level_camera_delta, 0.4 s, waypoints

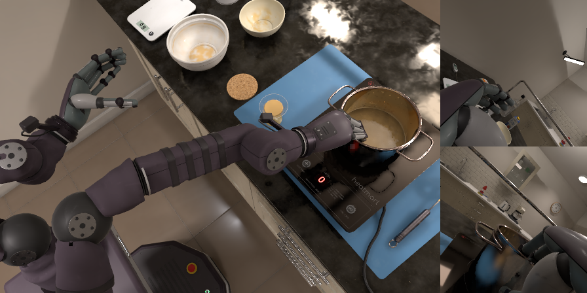R 188 743 344, 47 86 17, 78 -50 37, 1, tips 15 29 140, 20 47 140, 2 43 137, -13 45 134, -29 60 119. L -273 531 402, 94 4 34, 34 2 -94, 114, tips 15 24 137, 21 -109 141, 4 -109 141, -13 -110 136, -28 -111 118. Camera 895, -13 91 40, 99 14 0

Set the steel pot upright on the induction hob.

R515520503506508495499t500529490i499490496m503491493r502494496l500499500 L500500499500500500500
